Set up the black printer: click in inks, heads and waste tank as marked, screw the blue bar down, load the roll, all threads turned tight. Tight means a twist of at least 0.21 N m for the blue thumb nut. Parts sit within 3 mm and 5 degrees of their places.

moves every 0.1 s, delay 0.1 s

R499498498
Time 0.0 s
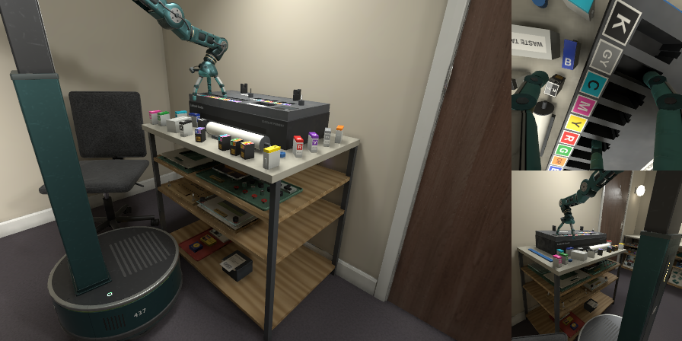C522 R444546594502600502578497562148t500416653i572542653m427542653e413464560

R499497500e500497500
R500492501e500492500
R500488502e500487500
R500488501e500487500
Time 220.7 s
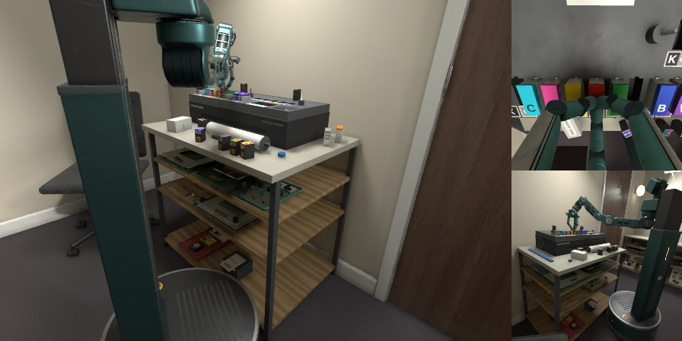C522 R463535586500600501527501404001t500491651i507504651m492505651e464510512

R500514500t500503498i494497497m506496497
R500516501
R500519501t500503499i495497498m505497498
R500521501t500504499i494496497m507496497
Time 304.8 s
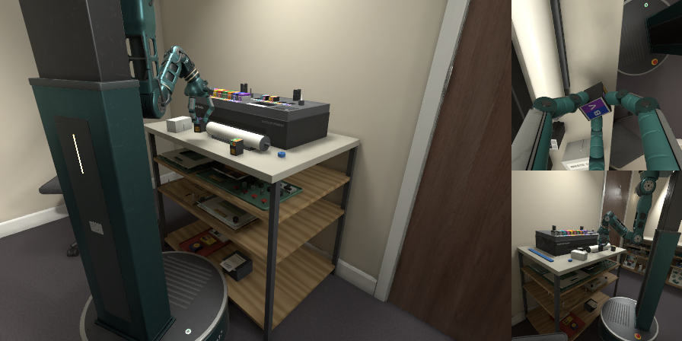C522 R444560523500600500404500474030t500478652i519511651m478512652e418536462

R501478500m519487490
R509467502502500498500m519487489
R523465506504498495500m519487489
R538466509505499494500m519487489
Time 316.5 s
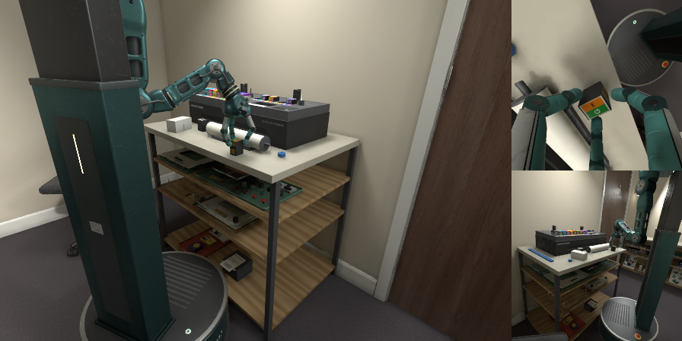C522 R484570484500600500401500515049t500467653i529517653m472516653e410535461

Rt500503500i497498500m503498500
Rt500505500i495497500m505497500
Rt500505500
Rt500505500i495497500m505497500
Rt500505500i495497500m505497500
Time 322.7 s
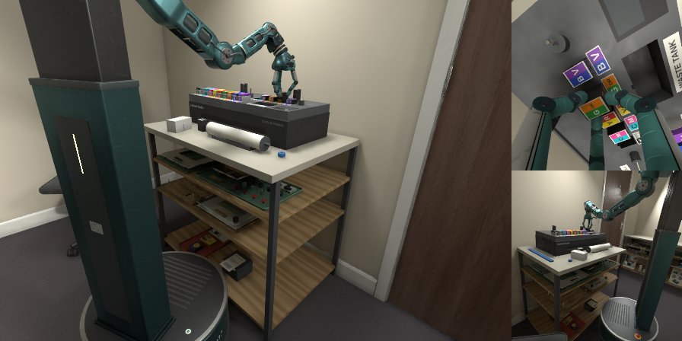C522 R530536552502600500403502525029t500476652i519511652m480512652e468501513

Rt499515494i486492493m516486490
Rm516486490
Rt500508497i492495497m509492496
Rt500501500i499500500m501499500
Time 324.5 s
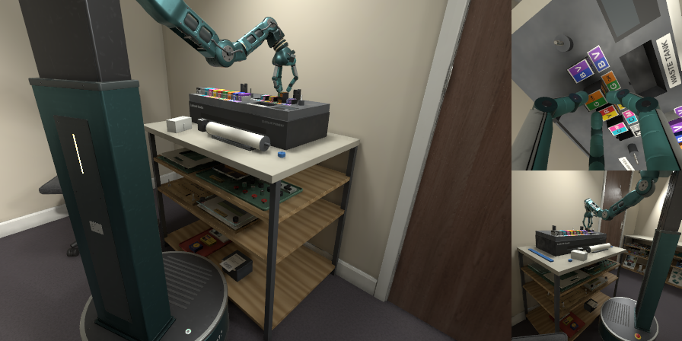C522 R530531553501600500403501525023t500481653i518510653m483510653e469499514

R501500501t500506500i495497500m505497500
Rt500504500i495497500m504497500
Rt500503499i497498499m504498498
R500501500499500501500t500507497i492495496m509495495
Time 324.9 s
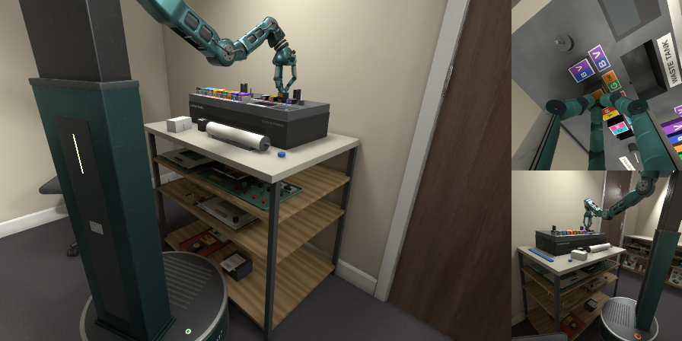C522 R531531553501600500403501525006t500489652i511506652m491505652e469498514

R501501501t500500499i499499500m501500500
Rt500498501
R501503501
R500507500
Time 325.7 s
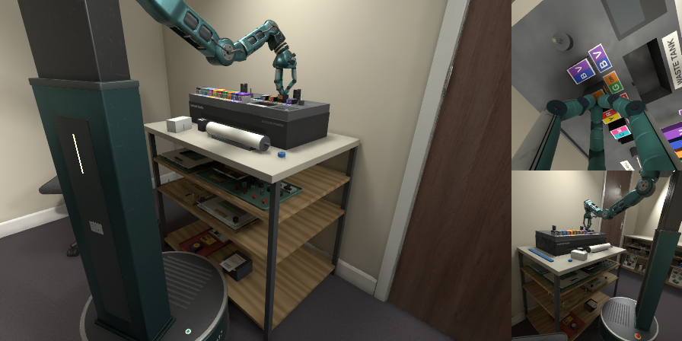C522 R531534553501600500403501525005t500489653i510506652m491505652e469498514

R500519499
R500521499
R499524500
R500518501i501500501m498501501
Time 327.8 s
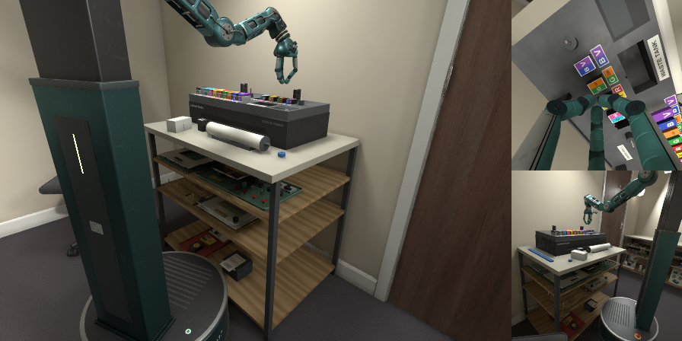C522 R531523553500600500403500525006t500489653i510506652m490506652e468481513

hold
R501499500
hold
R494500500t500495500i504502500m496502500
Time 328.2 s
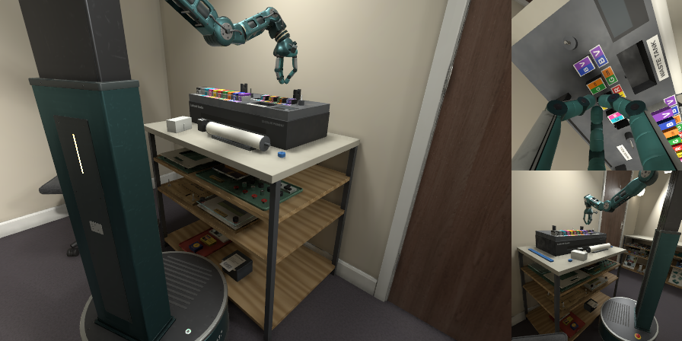C522 R531523553500600500403500525006t500489653i510506652m490506652e468482513

R479502501499500500500t500489500i509505500m491505500
R462504501t500485500i513508500m487508500
R449505502t500483500i515509500m485509500
R441506501499500499500t500483500i516509500m484509500
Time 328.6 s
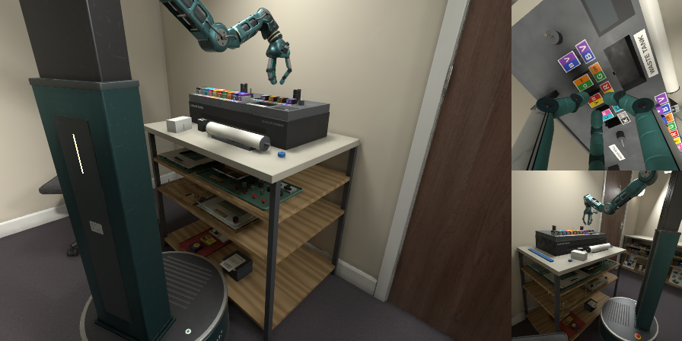C522 R518524554500600499403500525035t500473653i522513652m478513652e460489512

R437507500500500499500t500488500i512507500m488507500
R435508500500499499500
R435508499501498498500
R434510499501496497500
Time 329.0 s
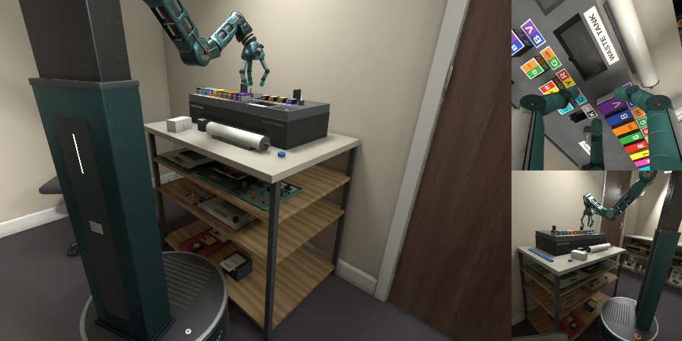C522 R488528555504600500403504523061t500462653i534519652m466519652e443501508

R435514499502496497500
R436518501501495497500
R439524503501495498500
R442530505501497499500
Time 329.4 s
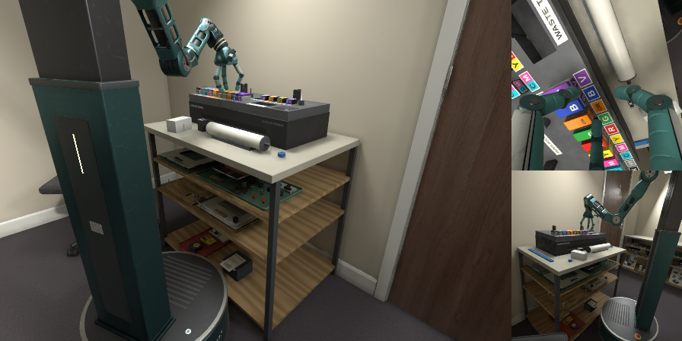C522 R465535556509600502402508517061t500462653i534519652m466519652e428508501

R447535509501500501500
R454537513500502503500
R462536517499505505500
R470534517498507506500
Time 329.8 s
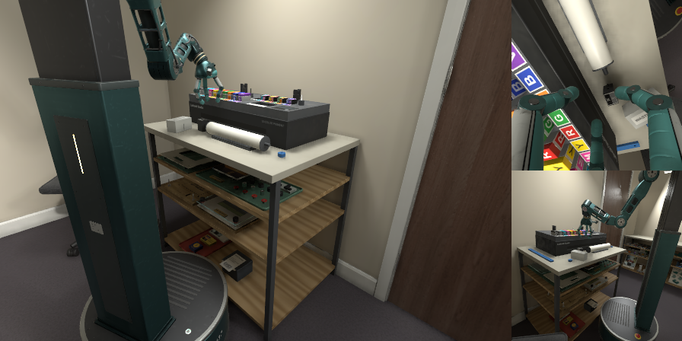C522 R445549562506600502402506520061t500462653i534520652m466520652e420509500

R477530516498509505500
R484527511499507504500
R491523506500504503500
R497518502500502502500
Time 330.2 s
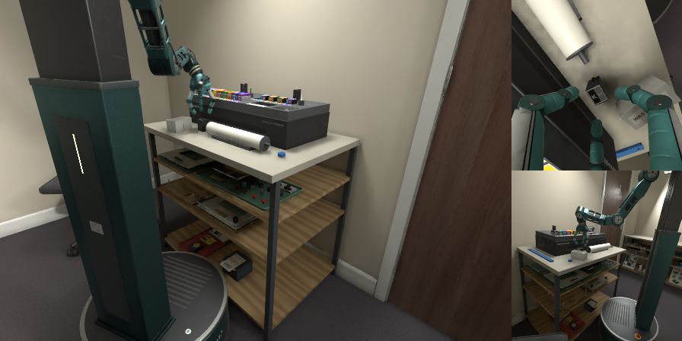C522 R438562567500600500404500529061t500462653i534520652m466520652e419506506

hold
R500502500
R500500500
hold
R500502500
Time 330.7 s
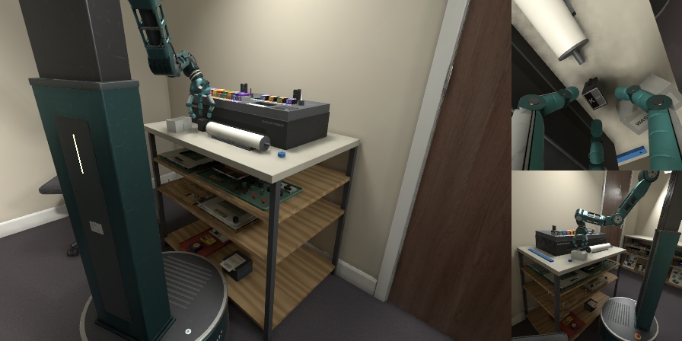C522 R438563567500600500405500530061t500462653i534520652m466520652e419506506

R499507500500500499500
R498512500
R499515500
R500513500
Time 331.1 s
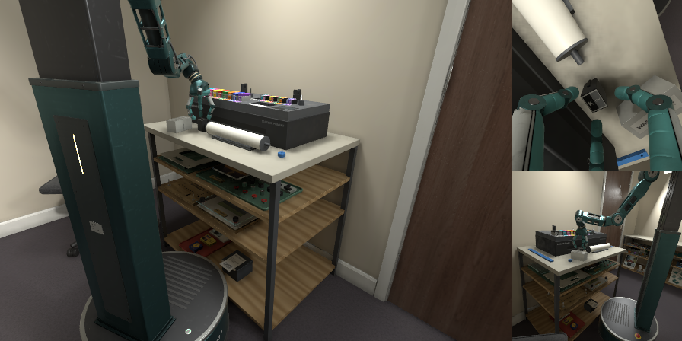C522 R437567567501600500405501530061t500462653i534520652m466520652e419506506

R500509500
R500505500
hold
hold
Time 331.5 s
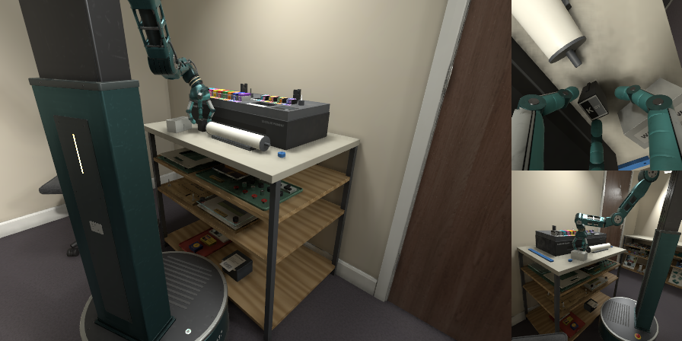C522 R437570567501600500405501530061t500462653i534520652m466520652e419506507

R500500500t500503500i498499500m502499500
Rt500506500i496498500m504498500
hold
Rt500506500i496498500m504498500
Rt500506500i496498500m504498500
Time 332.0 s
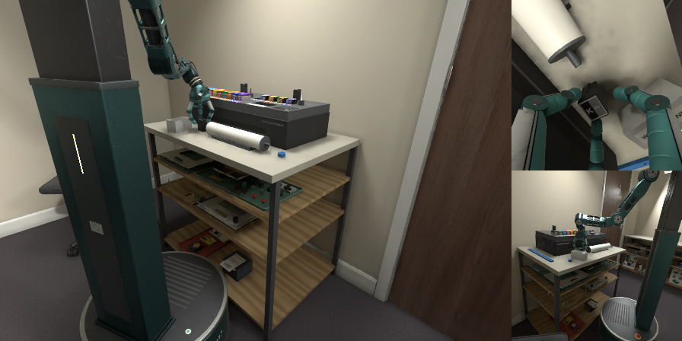C522 R437570567501600500405501530051t500468653i530517652m470517652e419506507

Rt500506500i496498500m504498500
Rt500501499i496498500m501500500
Rt500500499i496498500
Ri496498500
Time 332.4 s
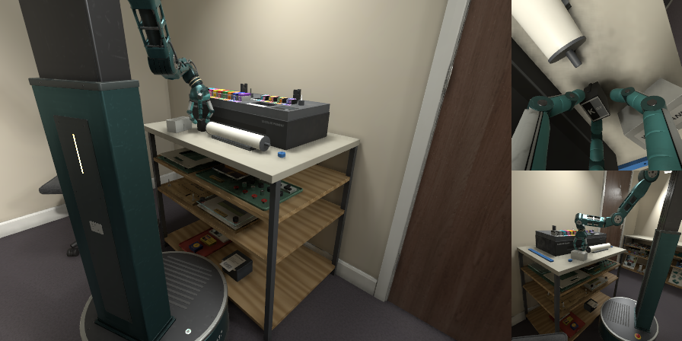C522 R437570567501600500405501530046t500471653i526515652m471517653e419506507

Ri496498500
Ri496498500
Ri496498500
Ri496498500
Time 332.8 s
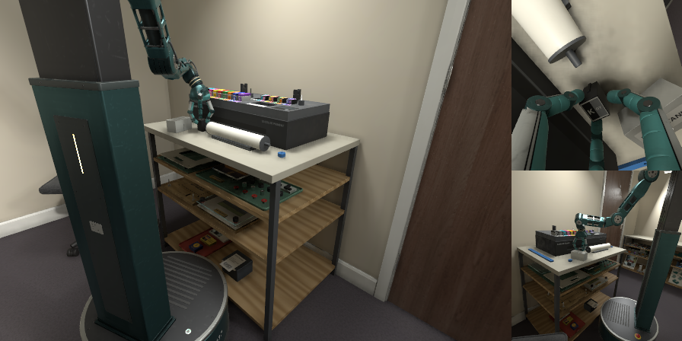C522 R437570567501600500405501530042t500470652i522513652m471517653e419506507

Ri496498500
Ri496498500
Ri496498500
Ri496498500
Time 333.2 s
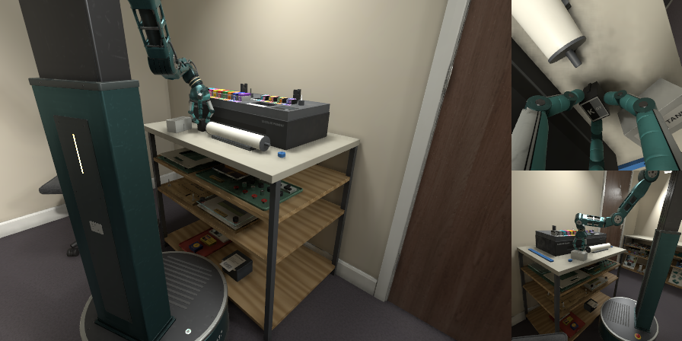C522 R437570567501600500405501530039t500470652i517510652m471517653e419506507

Ri496498500
Ri499500500
Rt500505499i494497497m507496498
Rt500510497i490494494m513493496
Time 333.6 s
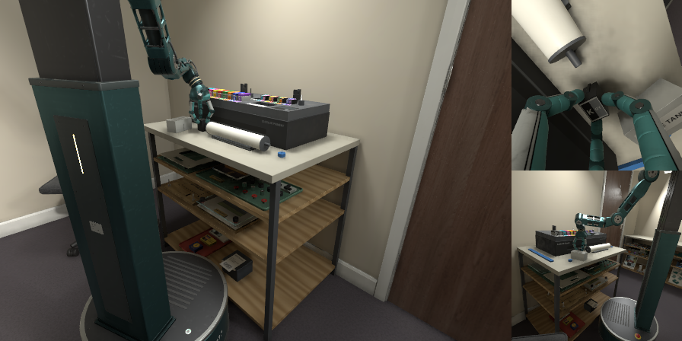C522 R437570567501600500405501530037t500470652i515509653m471517653e419506507

Rt500512496i487492492m515491494
R500499500
R500495500m515491494
R500488500t500512495
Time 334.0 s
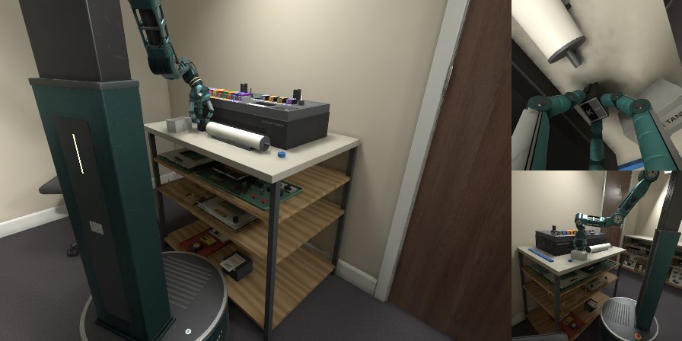C522 R437570567501600500405501530033t500472652i513508651m473516652e419506507

R500479500i488493493m515491494
R500472500i487492493m515490494
R500479500m516490494
R500491500t500514494i485491491m518489492
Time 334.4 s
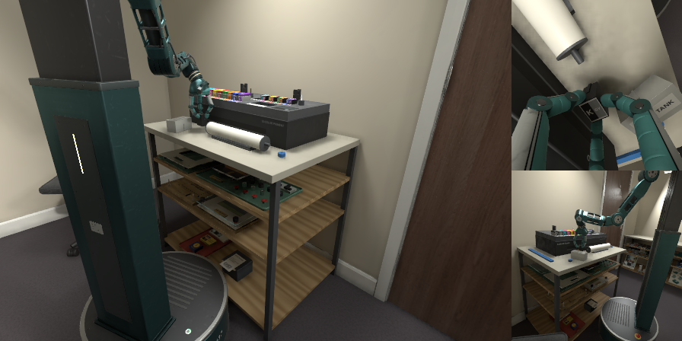C522 R437561567501600500405501530033t500472652i513508651m473516652e419506506

Rt500515494i483490490m520488491
R500500500m520488491
R500498500i484491490m520488491
R500486500m520487491
R500473500502500501500
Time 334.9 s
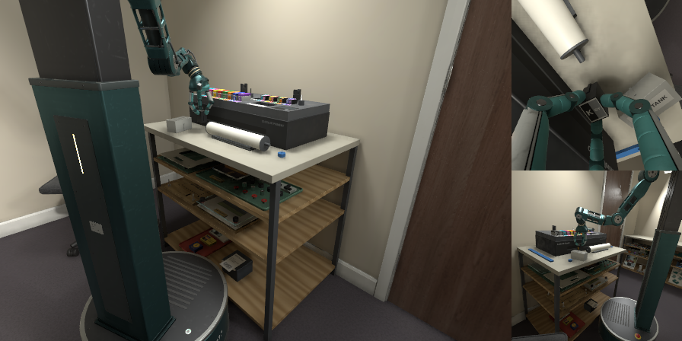C522 R437560567501600500405501530032t500472652i513507651m473516652e419506506

R502471499510503502500m519487491
R504478497519506504500m519487491
R504485495525511507500m519487491
R504489494527516510500i484491491m519487491
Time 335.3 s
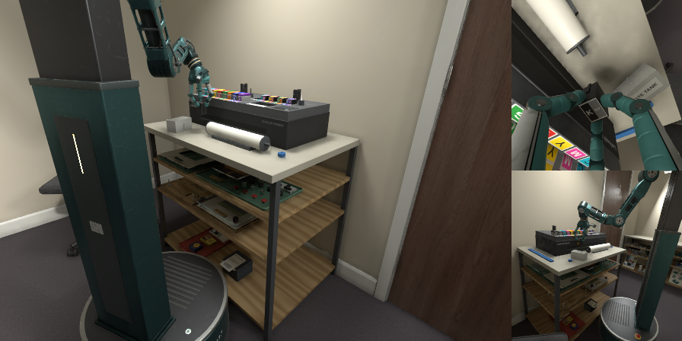C522 R438549567497597523408488536032t500472652i513507651m473516652e420511497

R503491493525520512500m519487491
R503491493522522513500m519487491
R503490494520524515500m519487491
R503489494518526516500m519487491
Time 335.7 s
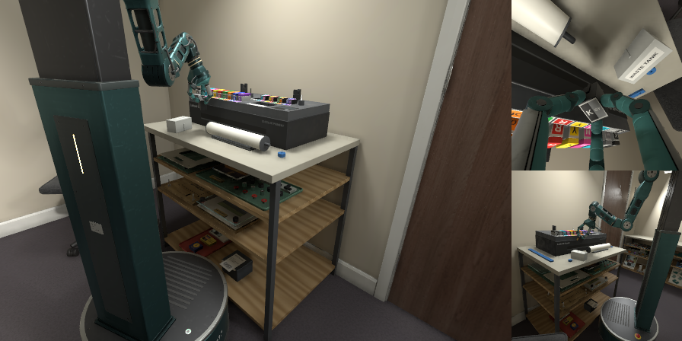C522 R439545565494585553423462552032t500472652i513507651m473516652e421515482

R504488494516526517500m519487491
R504488495515526518500m519487491
R505487496514526518500m519486491
R506487497512527519500m519486491
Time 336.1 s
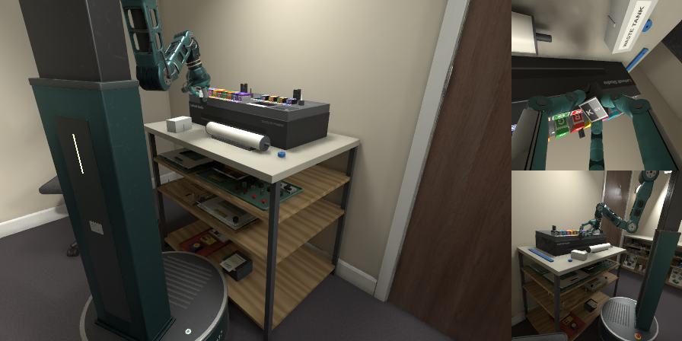C522 R441539563499568573458434562032t500472652i513507651m473516652e420517473

R507487499511527519500m519486491
R508488501510527520500m519486491
R510488502509527520500m519486491
R511488502508527520500m519486491
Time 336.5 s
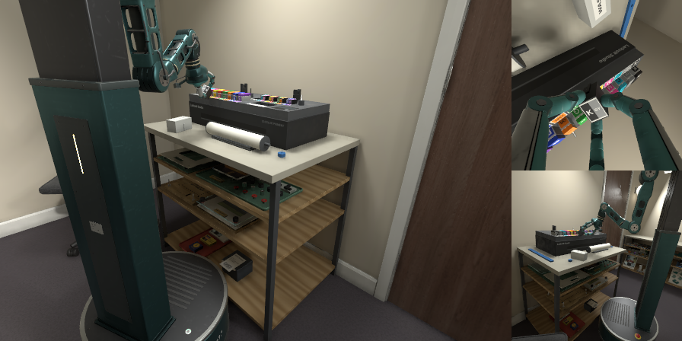C522 R444534563513557581502418557032t500472652i513507651m473516652e420517471

R512488503507528521500i485491491m519486491
R513488504506527521500m519486491
R514488505505527521500m519486491
R515488505504527522500m519486491
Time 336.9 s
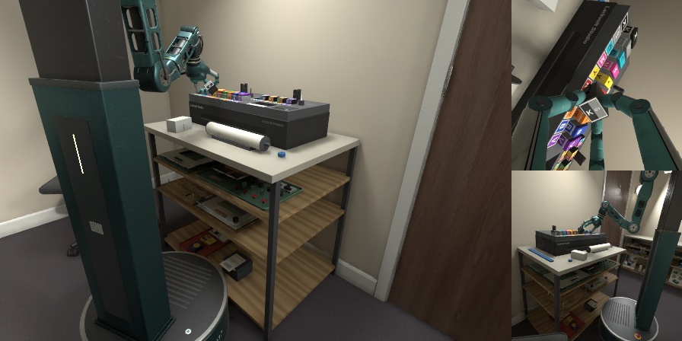C522 R450529564528555579546420539032t500472652i513507651m473516652e422517473

R516488505504527522500m519486491
R517488506503527522500m519486491
R518489507501527522500m519486491
R520490507500527523500m519485491
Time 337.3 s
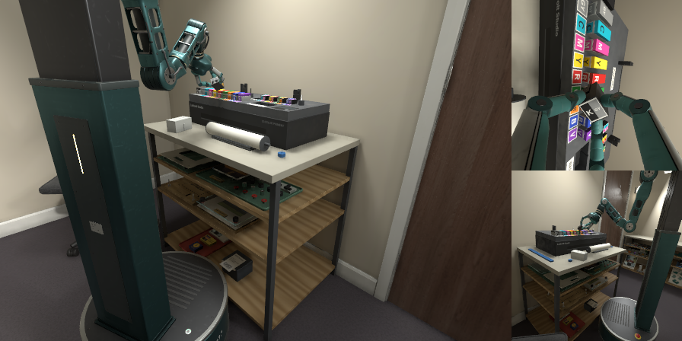C522 R458523566540563567581442506032t500472652i513507651m473516652e426515480

R522492507499527523500m519485491
R523493508498527522500t500516494m518485491
R523494508497527522500m518485491
R523495508497528521500m518485491
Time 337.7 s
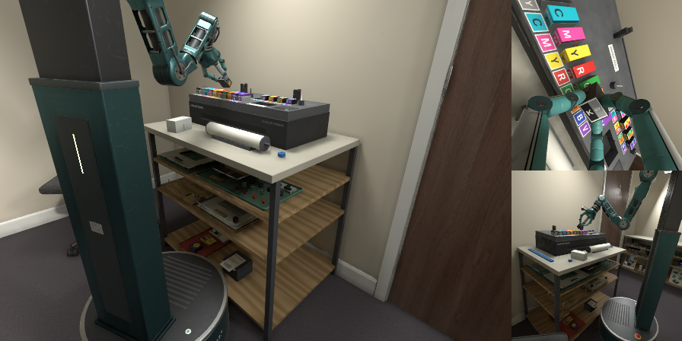C522 R466521569541575552591467477032t500472652i513507651m473516652e434512490

R525496508498528521500m518485491
R525496507498529520500m518485491
R526497507498529520500m518485491
R526498508498529519500m518485491
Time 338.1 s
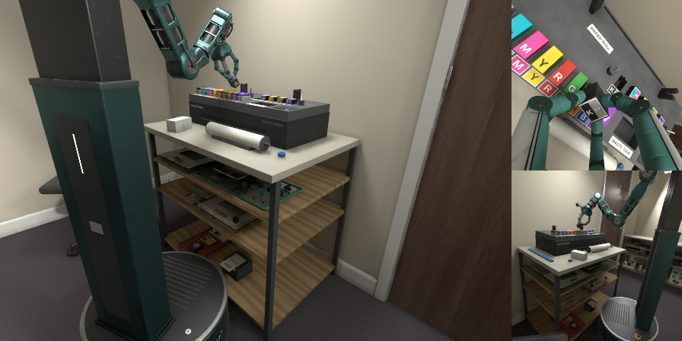C522 R476520571534588535581492441032t500472652i513507651m473516652e442507498

R527499508499530518500m518485491
R527500508499530517500m518485491
R528501507499530517500m518485491
R528502507499531516500m518484491
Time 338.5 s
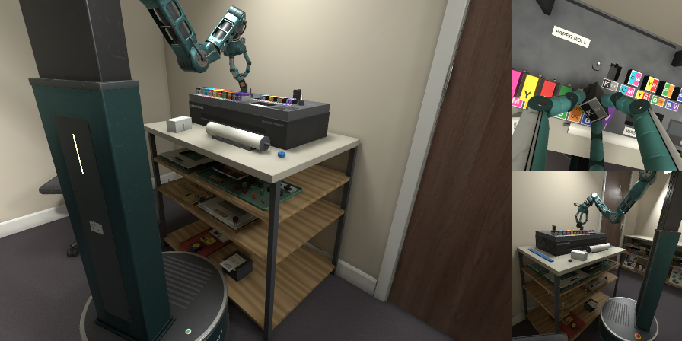C522 R487520574521595521549509413032t500472652i513507651m473516652e450501503

R528503507500531515500i485491492m518484491
R527503507500530514500m518484491
R526503506500528513500m518484491
R524504506500526512500i485491491m518484490
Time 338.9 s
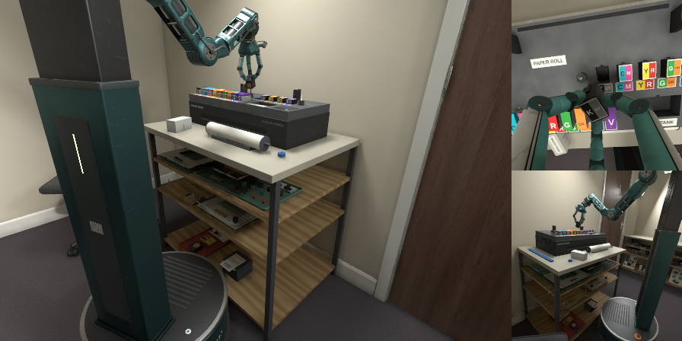C522 R498521576507599515504515401032t500472652i513507652m473516652e456496506

R519510504501521509500m518484490
R513517503501515506500m518484490
R506522501500508503500i486491491m518484490
R502521500m518484490
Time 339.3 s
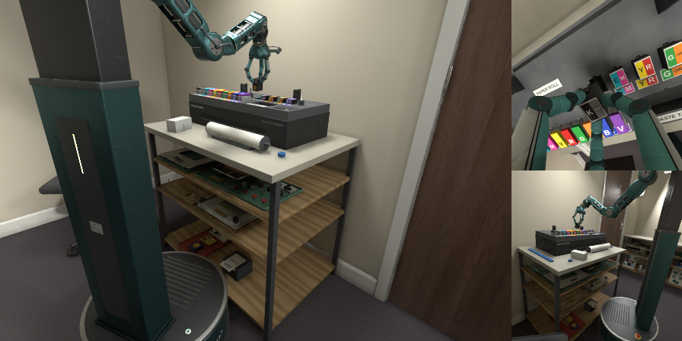C522 R505527578498599515476514404032t500472652i513507652m473516652e459494507

R500514500m518484491
Rm518484491
Rt499516493i486492492m518484491
Rm518484491
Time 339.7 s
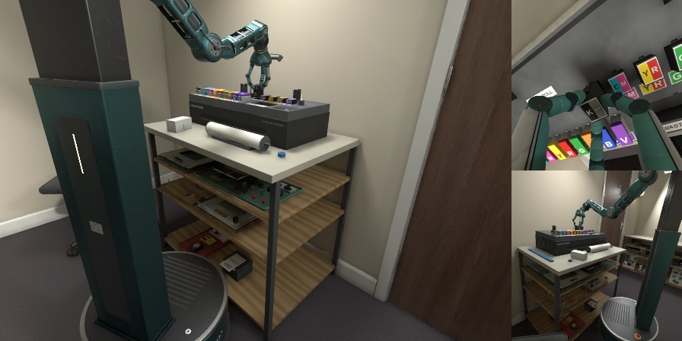C522 R506531578498599515475514404032t500472652i513507651m473516652e458495506

Rm518484491
R500501500500500499500m518484490
R499503500m518484490
R499504500500499499500m518484490
R500503500m518484490
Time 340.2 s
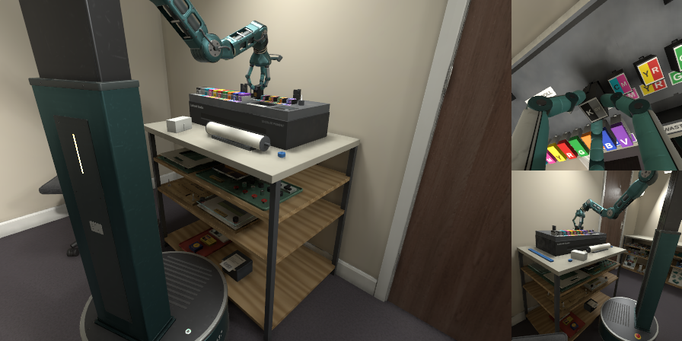C522 R506532578499599515476514404032t500472652i513507651m473516652e458495506

R500502499m518484490
R500501498499500499500m518484490
R499501498498500498500m518484490
R497500500497500497500i487492492m518483490
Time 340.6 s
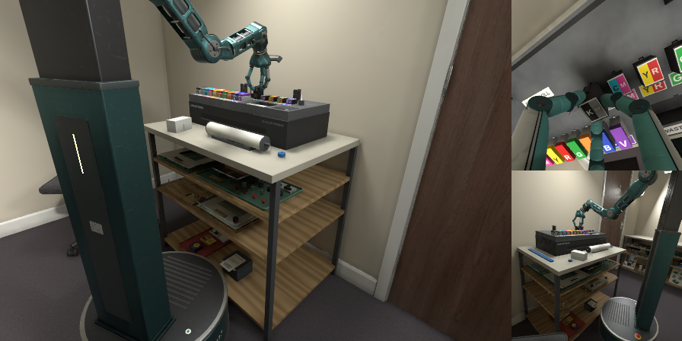C522 R506533577501599514476513404032t500472652i513507651m473515652e457495506

R497502502495500498500m518483490
R499503505493501499500t499516493m518483490
R501504505493501501500m518483490
R502505503495500502500i487492493m518483491
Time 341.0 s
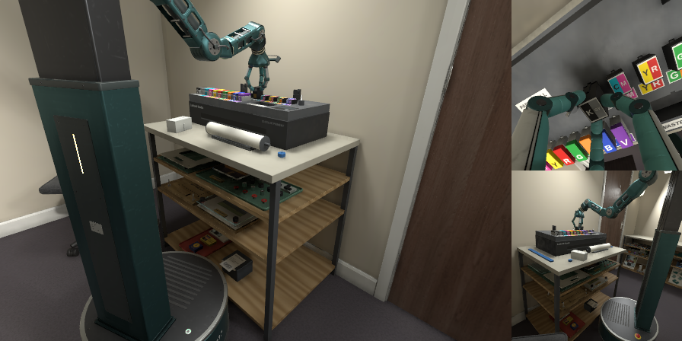C522 R505534578502600505475505403032t500472652i513507651m473515652e458493510

R502505502497500502500m518483491
R501504501m518483491
R500504500m518483490
Rm518483490
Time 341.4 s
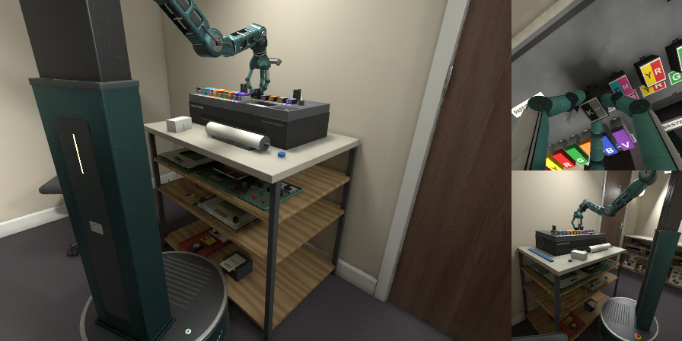C522 R505536579500600502475502403032t500473652i513507652m473516652e459491511

Rm518483490
Rm518483490
Rm518483490
Rt500510496i492495496m511490495
Rt500502499i499499499m502498499
Rt500499500i501500500m499500500
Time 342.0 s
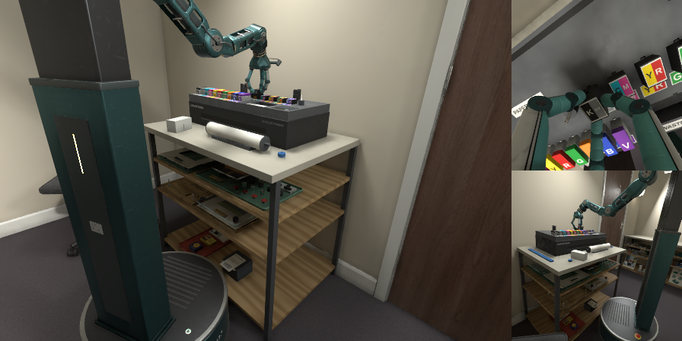C522 R505536579500600502475502403035t500472652i514508652m472516652e459491511

Rt500499500i501501500m499500500
Rt500498500i502501500m499501500
Rt500498500i502501500m499501500
Rt500492500i509505500m494503500
Ri514508500m494504500
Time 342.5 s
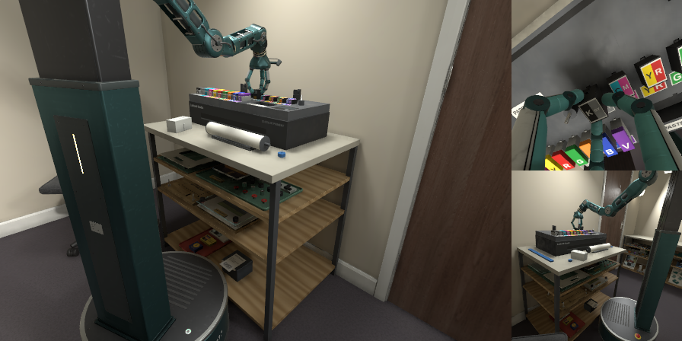C522 R506536579500600502475502403042t500467652i517510652m469518652e459491511

Rt500496500i514508500m496502500
Rt500500501i509505501m500500501
R500496500i505503501m502499501
R500487500m503498500
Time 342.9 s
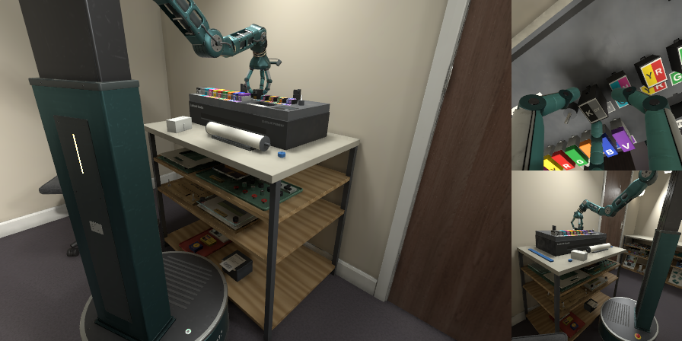C522 R505536579500600502475502403057t500464653i530517652m466520653e459491511

R500482501t500504500i496498500m503498500
R499487501t500509500i491495500m507496500
Rt500513500i489494500m511494500
R499500500t500513500i489494500m511494500
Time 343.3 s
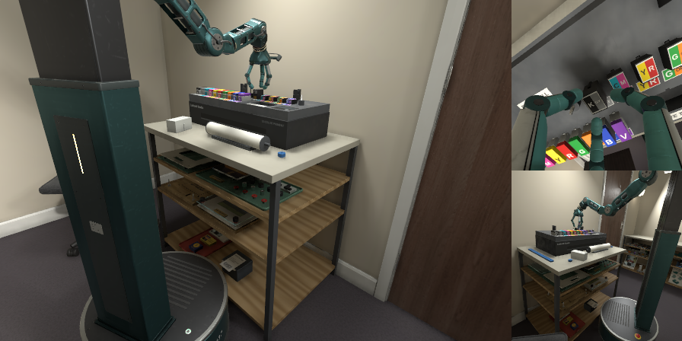C522 R505531579500600503475502403041t500472653i524514653m473516653e459490512

R499501500499500500500t500513500i489494500m511494500
R499501501t500512500i489494500m511494500
R499500501t500506500i495497500m511494500
R499500500t500504499i495497499m506497499
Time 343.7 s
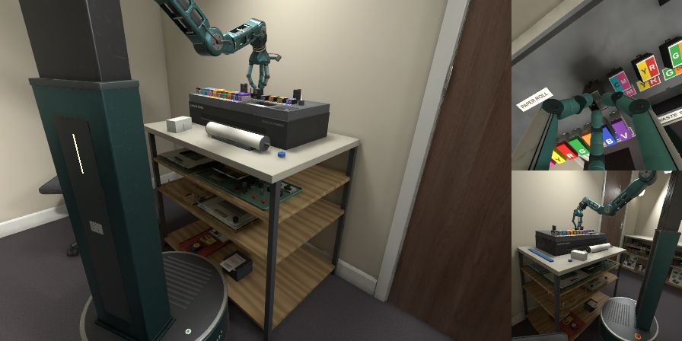C522 R505531579500600502475502403013t500487653i512507653m485508653e459490512

R499500500i498499499m502499499
R499501500499500500500t500507497i492495496m506497496
R499500501t500501499i498499499m501499499
R499500501t500505498i492496496m508495496
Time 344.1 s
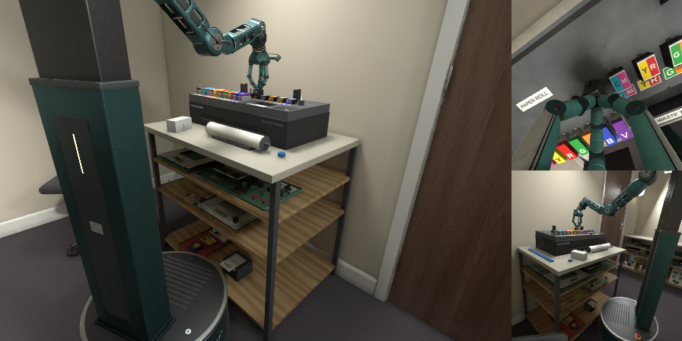C522 R504531579500600501475501403002t500491651i507504651m491505651e459490513

Rt500509495i487493492m513492492
R499501500t500513493i483490488m517490489
R499502500499500500500t500508496i489494493m510494494
R499507500t500496502i504502502m496502503
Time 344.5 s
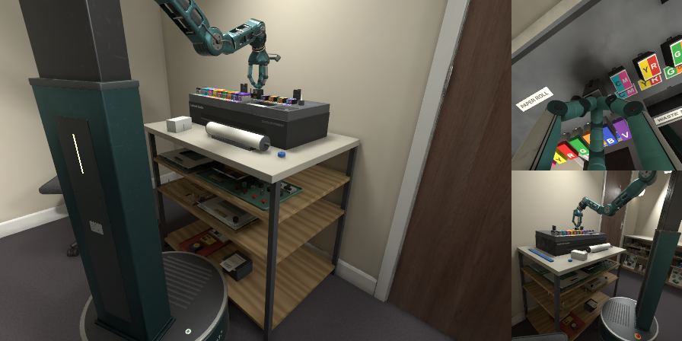C522 R504532579500600500475500403000t500492650i506503650m494504650e459489513

R499511500i505503502
R499514500t500496502i504502502
R499517499i504502502m497502502
R500515500t500499500i500500501m499500500
